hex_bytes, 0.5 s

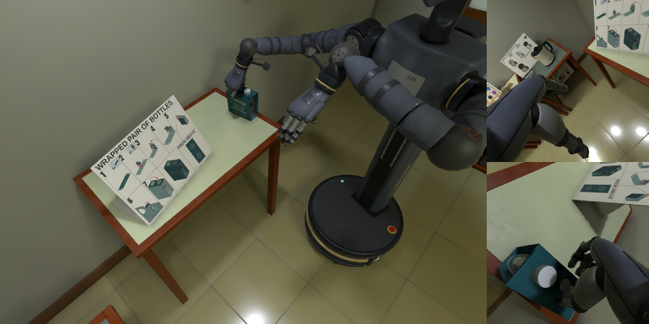R -64 842 1092, -5 92 38, -57 29 -77, 12, tips 18 28 107, 17 65 108, 6 44 74, -10 40 66, -22 39 59. L 130 599 601, 0 100 0, 86 0 51, 96, tips 15 12 123, 21 -106 124, 4 -106 125, -13 -107 122, -28 -104 102. Base. Camera 981, -4 78 63, 100 5 0

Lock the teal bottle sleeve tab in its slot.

8227D8885800800800D327FA7D67F97FC82E803800800800800800800800800800800800800800800800000800800800800800800800800800800800800800800800800800800
